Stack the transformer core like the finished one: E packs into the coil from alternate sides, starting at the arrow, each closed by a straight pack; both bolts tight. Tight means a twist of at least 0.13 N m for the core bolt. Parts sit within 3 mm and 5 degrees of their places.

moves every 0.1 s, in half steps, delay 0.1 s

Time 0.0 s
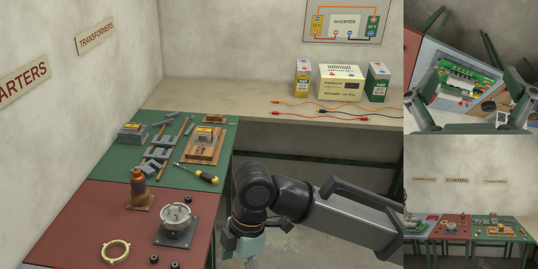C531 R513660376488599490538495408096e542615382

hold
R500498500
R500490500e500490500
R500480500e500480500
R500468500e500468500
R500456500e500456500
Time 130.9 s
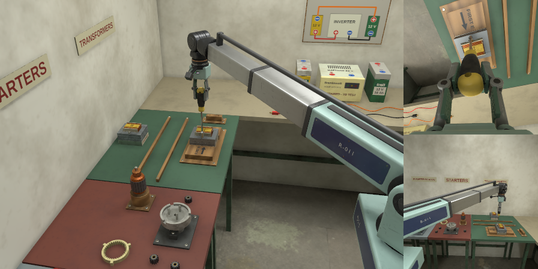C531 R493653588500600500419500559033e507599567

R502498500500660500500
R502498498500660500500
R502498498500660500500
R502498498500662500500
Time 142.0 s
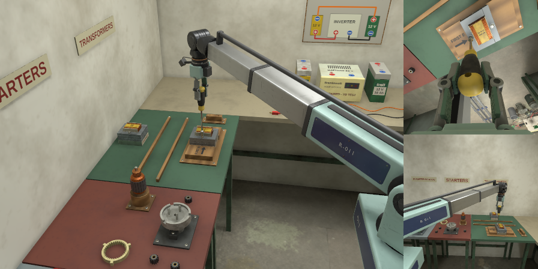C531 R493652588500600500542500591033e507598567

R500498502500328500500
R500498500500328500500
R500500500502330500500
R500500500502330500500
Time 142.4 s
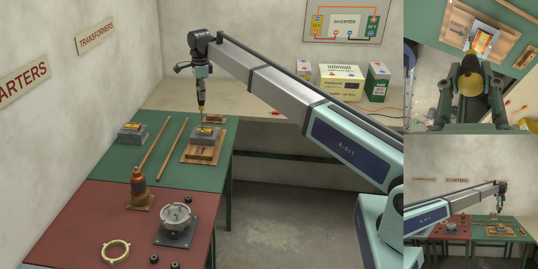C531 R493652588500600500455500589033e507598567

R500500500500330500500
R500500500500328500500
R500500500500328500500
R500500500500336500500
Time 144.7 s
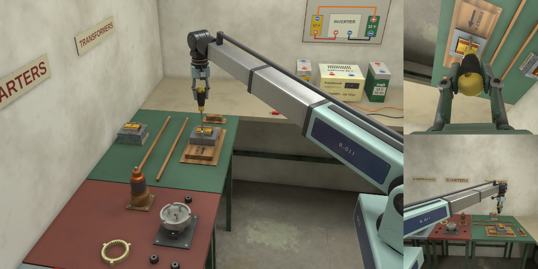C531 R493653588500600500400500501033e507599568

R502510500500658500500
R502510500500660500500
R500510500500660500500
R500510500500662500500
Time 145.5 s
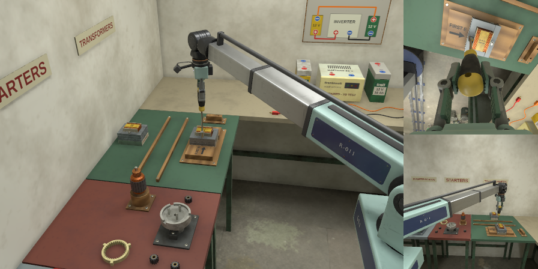C531 R494653588499600500500500600033e507599567

R500510500500662500500
R500510500500662500500
R498510500500662500500
R498510500500662500500
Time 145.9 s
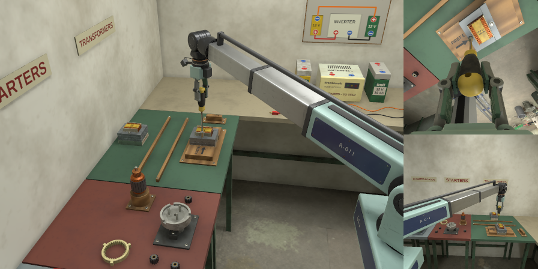C531 R494653588499600501581500559033e507599567

R498510500500662498500
R498506500500662500500
R500500500500660500500
R500500500500660500500
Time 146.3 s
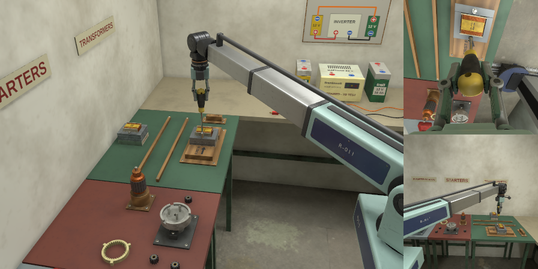C531 R493654588500600501599500489033e507600567

R498500502498660500500
R498500502498660500500
R498500502500660500500
R500500500500660500500
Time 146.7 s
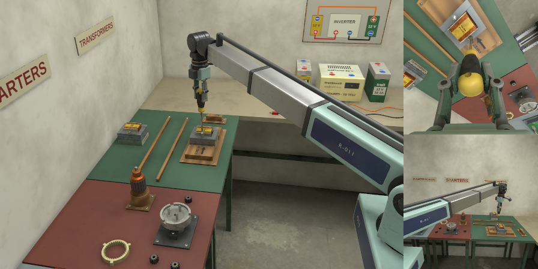C531 R493654588500600500559500419033e507600567

R500500500500660500500
R500500502500660500500
R500500502500660500500
R500500502500652500500
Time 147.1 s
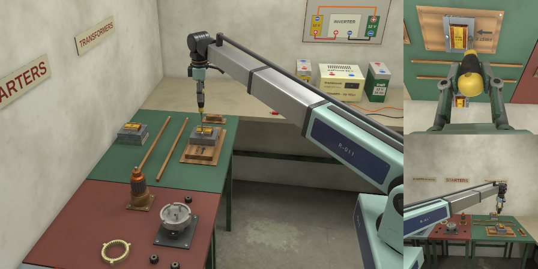C531 R493654588500600500479500402033e507600567

R500494500500608500500
R500486500500550500500
R500486500500472500500
R500488498500410500500
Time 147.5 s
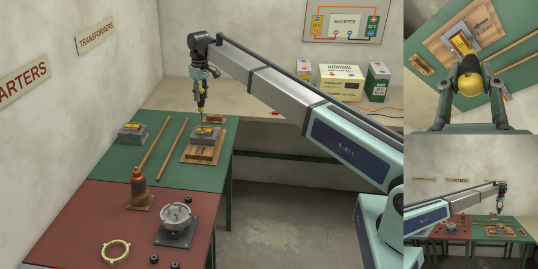C531 R493653588500600500432500427033e507600567

R500496498500368500500
R500498498500350500500
R500500498500344500500
R500500498500340500500
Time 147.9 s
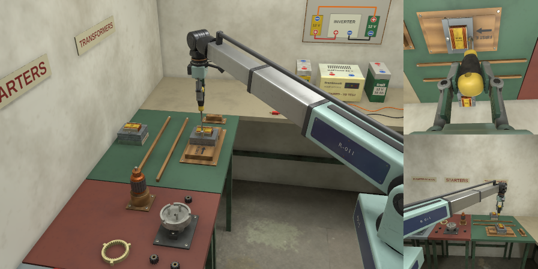C531 R493652588500600500500500400033e506598567

R500500498500338500500
R502500500500338500500
R502500500500338500500
R502500500500338500500
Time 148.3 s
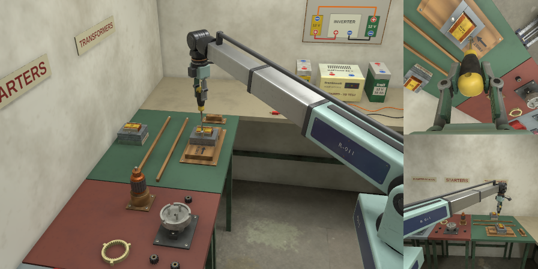C531 R493652588500600500567500426033e506598567

R502500500500338500500
R502500500500338500500
R502500500500338500500
R502500500500338500500
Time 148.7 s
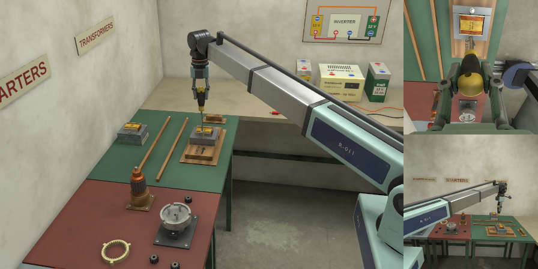C531 R493652588500600500600500501033e507598567

R502500500500338500500
R502498500500338500500
R500498502500338500500
R500498502500338500500
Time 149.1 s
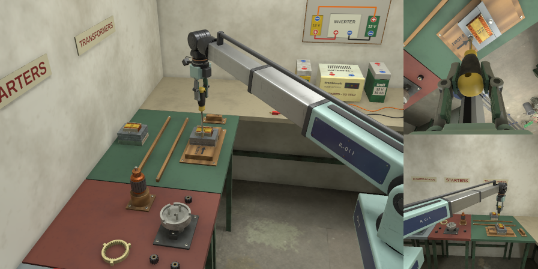C531 R494652588500600500557500582033e507598567

R500500502500338500500
R500500502502338500500
R500500502502338500500
R500500502502338500500
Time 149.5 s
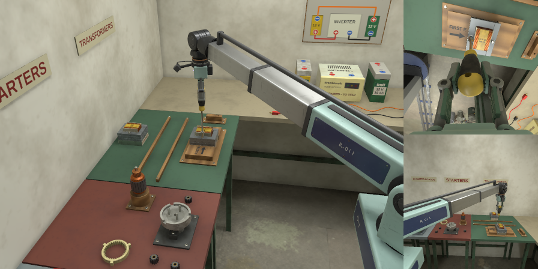C531 R494652588500600500477500597033e507598567

R498500500500338500500
R498500500500346500500
R498500500500384500500
R500500500500430500500
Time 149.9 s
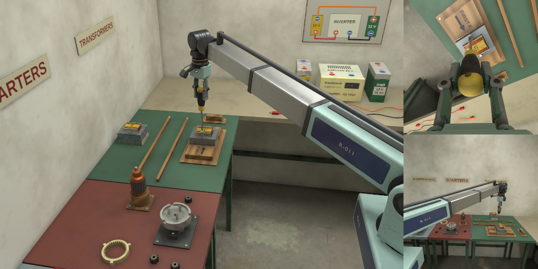C531 R493653588499600500418499557033e507599567

hold
hold
hold
R500498500
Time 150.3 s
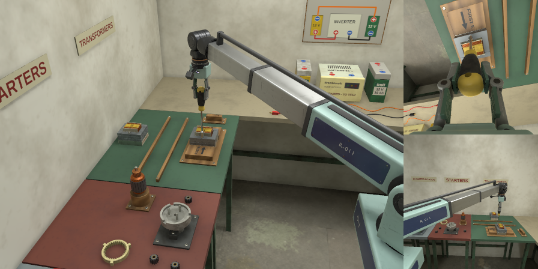C531 R493653588499600500408500539033e507599567

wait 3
R500504498
R500508498
R500510500
R500508500
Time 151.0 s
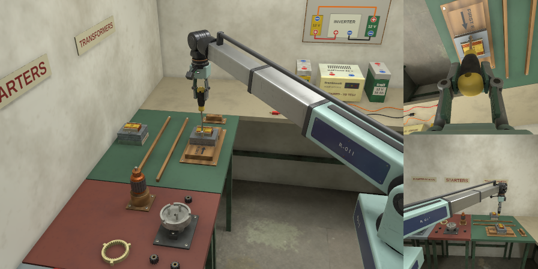C531 R493653588499600500408499539033e507599567

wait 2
R500508500500544500500
R500510500500590500500
R500510500500630500500
R500510500500648500500
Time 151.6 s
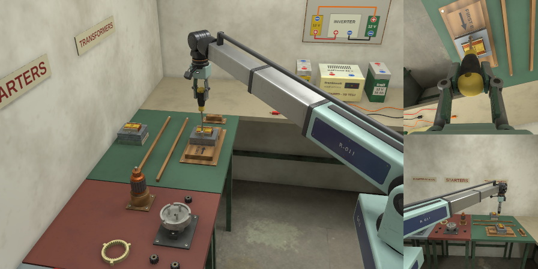C531 R494653588499600500415499553033e507599567

R498510500500654500500
R498510500500658500500
R498510500500658500500
R498510502500658500500
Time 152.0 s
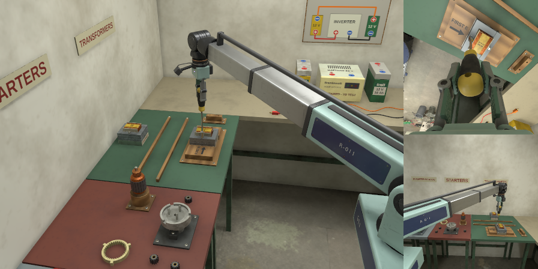C531 R493653588500600501476499597033e507599567

R498510502500658500500
R498510502500658500500
R498510502500658500500
R498510502500658500500
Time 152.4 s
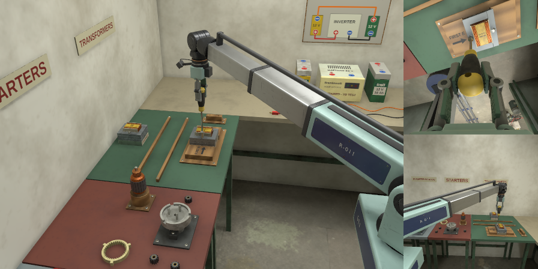C531 R493653588500600500555500584033e507599567

R498510502500658500500
R498510502500658500500
R498510502500658500500
R500510502500650500500
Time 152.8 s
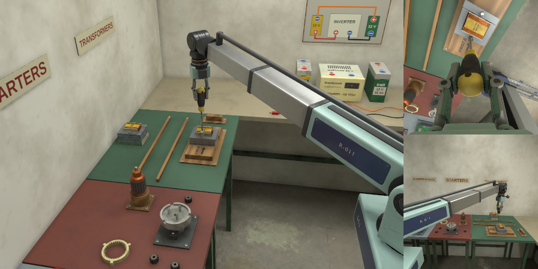C531 R493653588500600500600500507033e506599567

R500510502500612500500
R500510502500568500500
hold
hold
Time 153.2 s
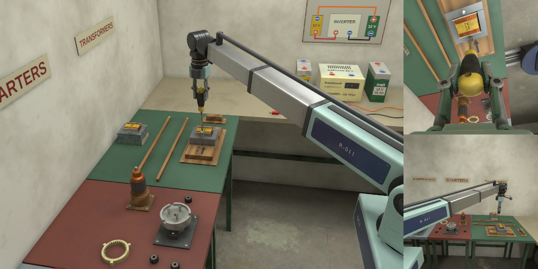C531 R493653588500600500589500454033e506599568

hold
hold
R500508502500550500500
R498508502500600500500
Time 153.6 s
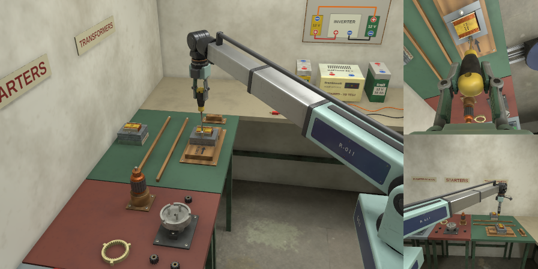C531 R493653588500600500586500450033e506599568

R500508502500642500500
R500500502502652500500
R500500502502618500500
R500500502502574500500
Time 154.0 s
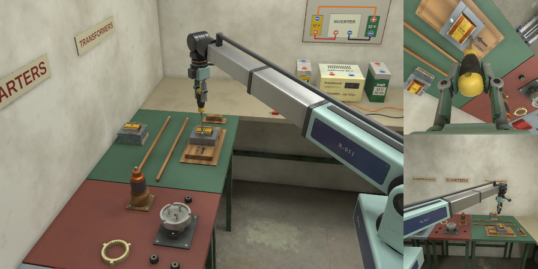C531 R493654588500600499546500411033e506600568

hold
hold
hold
hold
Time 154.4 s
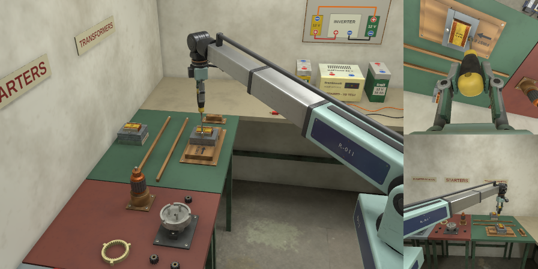C531 R493654588500600499517499402033e506600568

R500486502502496500500
R498472502502482500500
R498458500502440500500
R500452500502394500500
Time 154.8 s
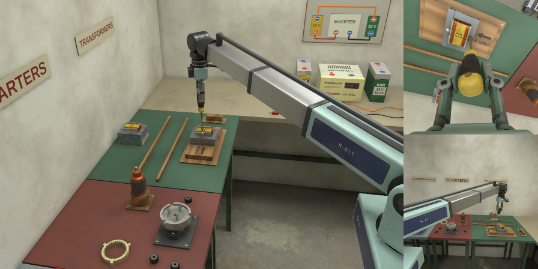C531 R493653589500600499519499402033e506599568

R500468500500358500500
R502482504500342500500
R502490510500336500500
R504494516500334500500
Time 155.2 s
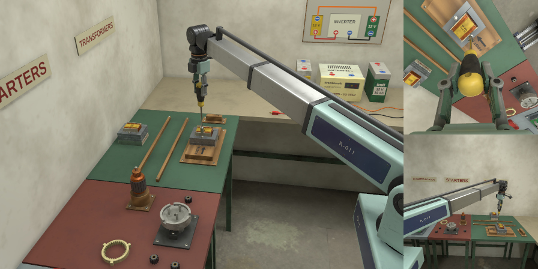C531 R493647589500600500572500430033e506594568

R506496524500334500500
R507496530500332498500
R509496534500332500500
R509496538500332500500
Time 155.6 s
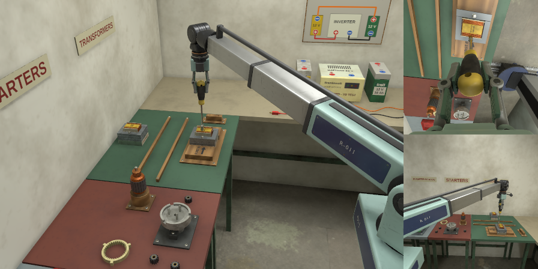C531 R494647592500600500598500520033e507593572

R509496540500332500500
R509498542500332500500
R509500540500332500500
R509502540500334500500
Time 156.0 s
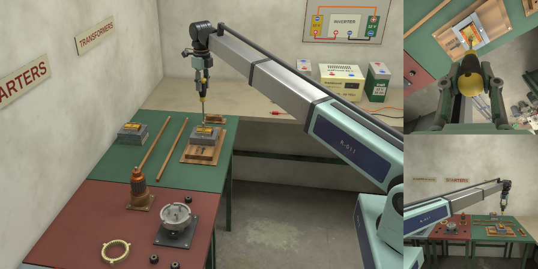C531 R495646598500600500556500583033e508593576

R509504538502334500500
R509504536502334500500
R507504530502332500500
R506502524500332500500
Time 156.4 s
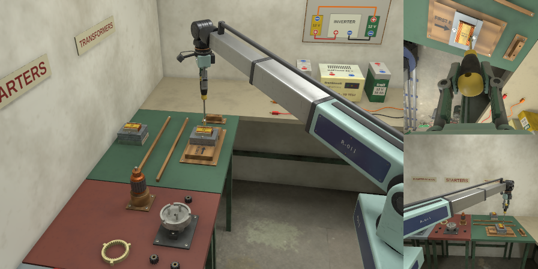C531 R496647604500600500473500596033e509593582

R502502516500332500500
R502502510500332500500
R500514506500332500500
R500526502500340500500
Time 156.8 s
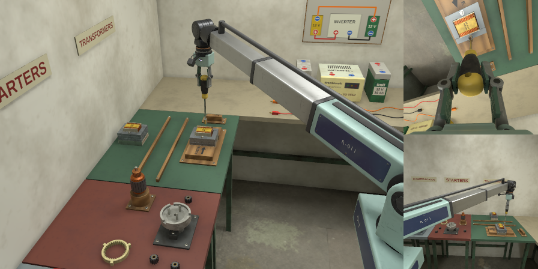C531 R497647607500600500405500531033e510594585

R500526502500380500500
hold
R500506500
hold
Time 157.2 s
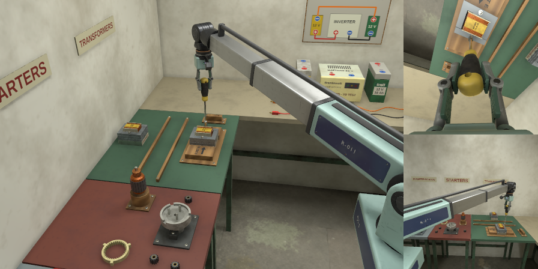C531 R497651607500600500404500473033e509597586

R500500500500496500500
hold
hold
hold
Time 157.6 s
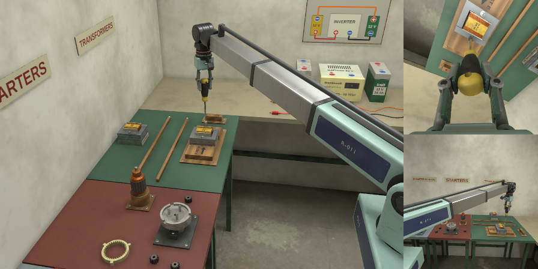C531 R497651607500600500405500468033e509597586

R500500498
R500502496
R500506496
R500510498
R500510500
hold
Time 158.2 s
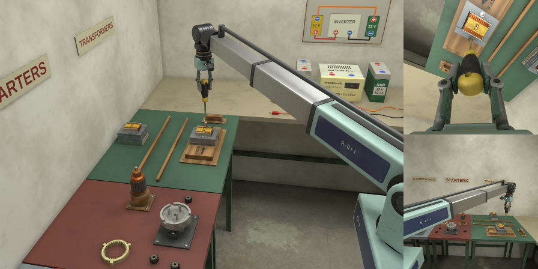C531 R497652607500600500405500468033e509598585

hold
R500508500500546500500
R500510500500594500500
R500510498500636500500
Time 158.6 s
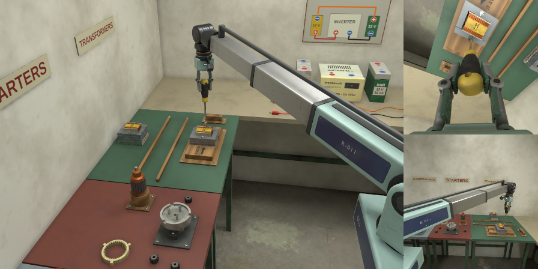C531 R497652607499600500401499484033e510598585

R500510500500654500500
R500502498500660500500
R500500498500660500500
R500500500498662500500
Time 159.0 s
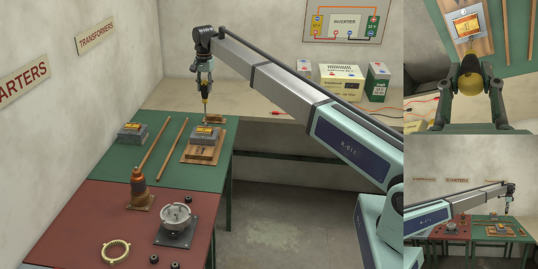C531 R497653607499600500414499552033e510599585

R500500500498662500500
R500500500498662500500
R500500500500662500500
R498500498500662500500
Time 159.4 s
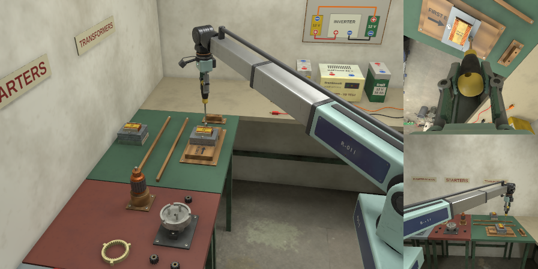C531 R497653607500600500482500598033e510599585

R498500500500662500500
R498500500500662500500
R500500500500662500500
R500500500500662500500
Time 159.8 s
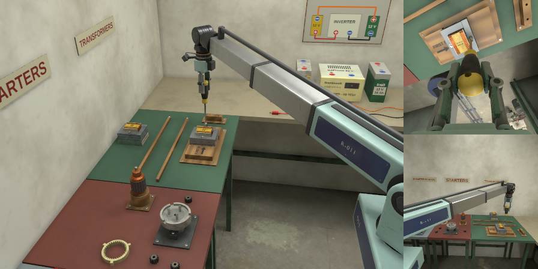C531 R497653607500600500569500572033e509599585

R500500500500662500500
R500500500500662500500
R500500500500660500500
R500500500500660500500
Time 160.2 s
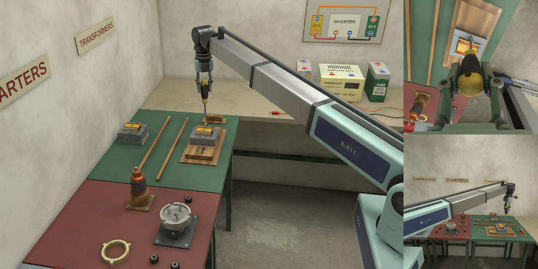C531 R497653607500600500600500496033e509599585

R500500502500662500500
R500500502500662500500
R500500502500662500500
R500500500500662500500
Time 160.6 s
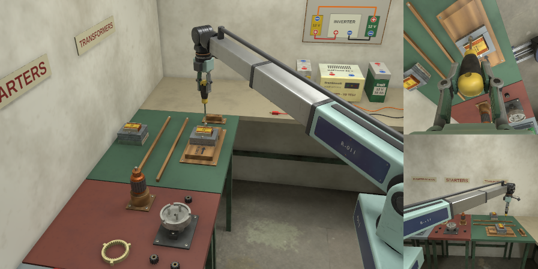C531 R497653607500600500571500430033e509599585

R500500500500662500500
R500500500500662500500
R502500500500662500500
R502500500500662500500
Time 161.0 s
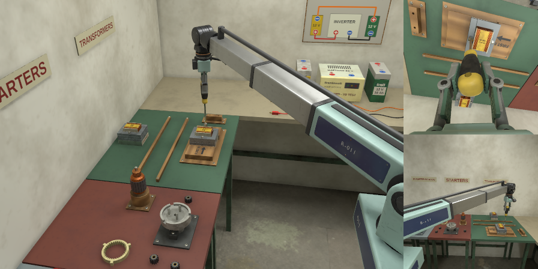C531 R497653607500600500484500401033e509599585

R502500500500654500500
R500492500500610500500
R500486500500550498500
R500486500500470498500
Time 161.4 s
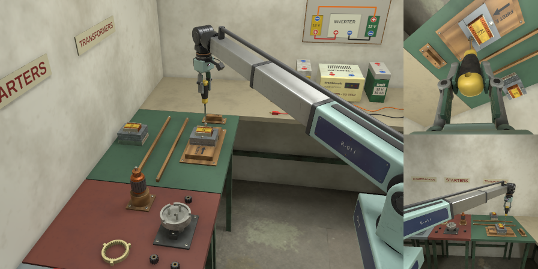C531 R497653607500600500428500431033e509598585

R500488500500406500500
R500496500500362500500
R498498500500342500500
R498500500500334500500
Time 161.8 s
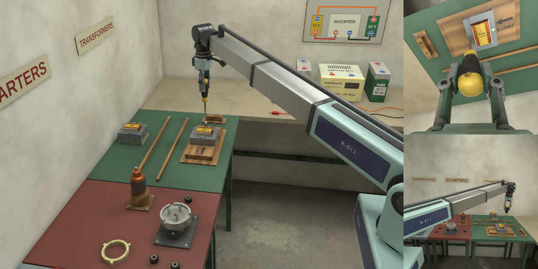C531 R497651607500600500466500406033e509597585

R500500498500330500500
R500500498500330500500
R500500498500328500500
R500500500500330500500
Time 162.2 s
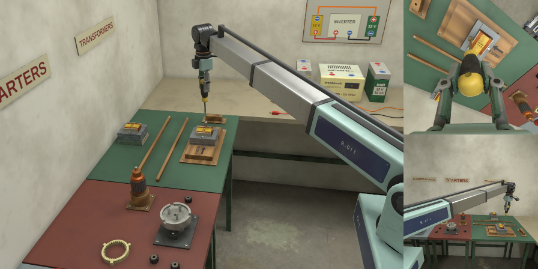C531 R497651607500600500560500420033e509597585

R500500500500328500500
R500500500500330500500
R500498498500328500500
R500498498500328500500
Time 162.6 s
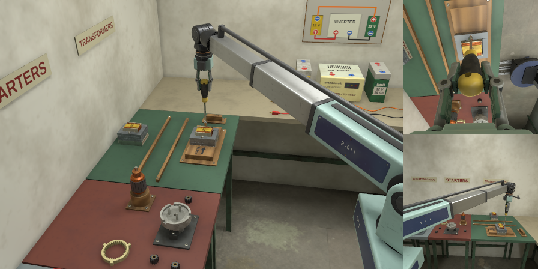C531 R497651607500600500599500485033e509597585

R500498498500328500500
R500500500500330500500
R502500500500330500500
R502500500500330500500
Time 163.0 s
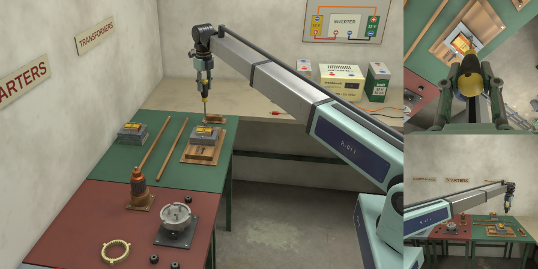C531 R497651607500600500565500576033e509597585

R502500500500328500500
R500500500500328500500
R500500500502328500500
R500500500502328500500
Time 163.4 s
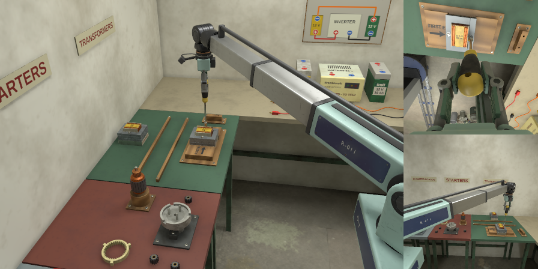C531 R497652607500600500493500600033e510597585

R500498500502328500500
R500498500500330500500
R500500502500330500500
R500500502500330500500
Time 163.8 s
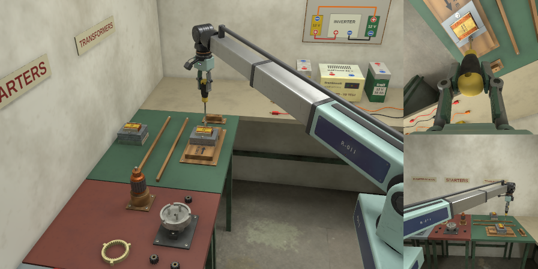C531 R497651607500600500418500557033e510597585

R500500502500336500500
R500500500500378500500
R500498500500426500500
hold
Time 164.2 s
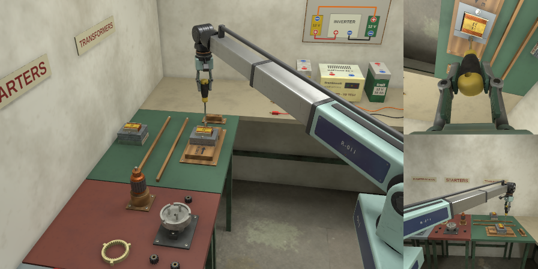C531 R497652607500600500402500482033e509598585

hold
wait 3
R500500500
R500504500
R500510500
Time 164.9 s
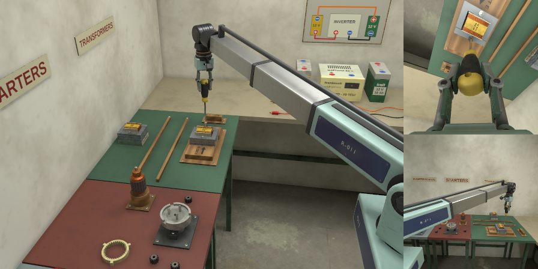C531 R497651607500600500404500473033e509597585

hold
hold
R500508500
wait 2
R500510500500546500500
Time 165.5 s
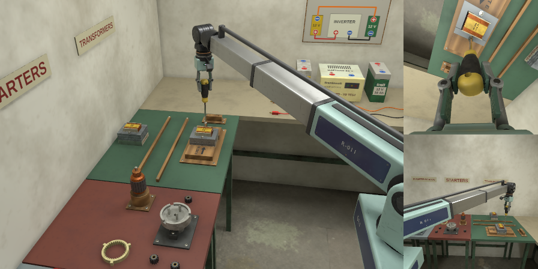C531 R497652607499600500404500474033e510598585

R500510500500592500500
R500510500500634500500
R500510500498652500500
R500510500498658500500
